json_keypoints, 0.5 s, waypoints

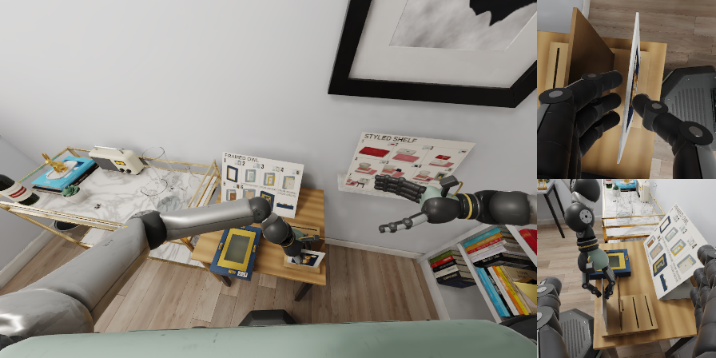R 399 -327 428, 30 89 -34, 95 -30 7, 126, tips 0 -75 145, 23 74 147, 0 74 147, -23 74 147. L 377 -142 149, 4 -47 -88, -98 15 -12, 10, tips 0 15 145, 23 -13 147, 0 -13 147, -23 -13 146. Base. Camera 132 -6 843, 66 -2 -75, -3 -100 0
{"right": {"points": [362.2, -433.2, 469.5, 329.3, -304.7, 423.3, 468.3, -348.5, 433.3], "thumb": [0.0, -75.3, 145.1], "index": [23.0, 73.6, 146.7], "middle": [0.0, 73.6, 146.7], "ring": [-23.0, 73.6, 146.7]}, "left": {"points": [372.7, -85.0, 254.2, 362.2, -139.6, 146.8, 391.7, -144.1, 150.4], "thumb": [0.0, 14.8, 144.9], "index": [23.0, -13.0, 146.6], "middle": [0.0, -13.0, 146.6], "ring": [-23.0, -12.8, 146.5]}, "base": [0.0, 0.0, 0.000]}

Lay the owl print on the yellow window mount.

{"right": {"points": [362.2, -433.0, 469.6, 329.3, -304.5, 423.3, 468.3, -348.3, 433.4]}, "left": {"points": [372.1, -86.8, 252.6, 367.0, -141.5, 145.5, 386.6, -144.5, 147.9], "thumb": [0.0, 7.7, 145.0], "index": [23.0, -6.4, 146.7], "middle": [0.0, -6.3, 146.7], "ring": [-23.0, -6.0, 146.6]}, "base": [0.7, 0.1, 0.000]}
